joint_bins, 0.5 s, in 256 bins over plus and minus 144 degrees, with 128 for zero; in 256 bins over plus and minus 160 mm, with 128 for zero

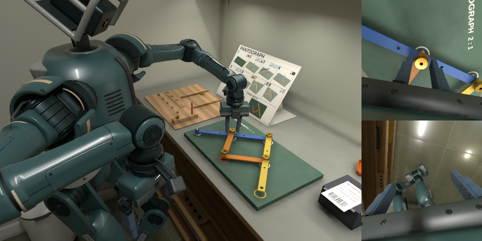R joints 127 81 -115 132 -78 95 -106, 311 -312 231, -1 0 -100, -38 -92 0, 110. L joints 77 57 -91 100 81 -79 146, 454 288 65, 0 0 -100, 98 21 0, 33. Torso joints 399. Base. Camera 466 -663 676, -20 83 -52, 97 22 -3

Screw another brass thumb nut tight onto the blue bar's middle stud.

128 128 128 128 128 128 128 255 127 128 129 128 128 127 138 0 128 128 128 128
